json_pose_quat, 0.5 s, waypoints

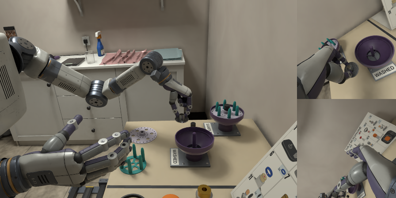R 491 -212 323, 47 87 15, 88 -47 -6, 96, tips 15 -12 123, 21 106 124, 4 106 125, -13 107 122, -28 104 102. L 662 197 126, 0 -14 -99, -100 0 0, 5, tips 15 -32 124, 16 -61 125, 6 -44 67, -10 -40 59, -21 -40 54. Camera 628 -562 543, -10 90 -42, 99 8 -7
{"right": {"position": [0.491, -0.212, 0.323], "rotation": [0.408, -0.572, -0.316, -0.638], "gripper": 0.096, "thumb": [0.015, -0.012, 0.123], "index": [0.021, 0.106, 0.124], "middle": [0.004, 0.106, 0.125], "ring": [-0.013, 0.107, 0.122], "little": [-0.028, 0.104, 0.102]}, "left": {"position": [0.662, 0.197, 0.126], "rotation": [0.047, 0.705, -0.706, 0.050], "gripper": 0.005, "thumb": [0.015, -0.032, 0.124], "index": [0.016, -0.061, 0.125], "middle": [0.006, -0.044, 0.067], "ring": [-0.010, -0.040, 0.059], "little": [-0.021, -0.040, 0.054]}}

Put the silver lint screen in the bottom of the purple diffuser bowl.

{"left": {"position": [0.697, 0.109, 0.148], "rotation": [0.048, 0.705, -0.706, 0.049], "gripper": 0.000, "thumb": [0.017, -0.046, 0.120], "index": [0.017, -0.049, 0.121], "middle": [0.006, -0.045, 0.063], "ring": [-0.010, -0.042, 0.056], "little": [-0.021, -0.041, 0.052]}}
